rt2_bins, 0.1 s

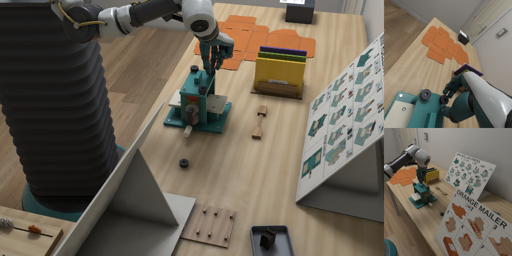R 558 -303 137, 0 -1 -100, 49 87 -1, 22, tips 15 28 124, 24 65 125, 6 64 125, -10 40 66, -21 39 59. Base. Camera 522 -1341 720, -2 79 -61, 100 1 -1

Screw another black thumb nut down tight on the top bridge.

0 128 128 127 128 128 143 213 128 127 128 128 127 128 128 127 128 128 128 128 128 128 128 128 128 128
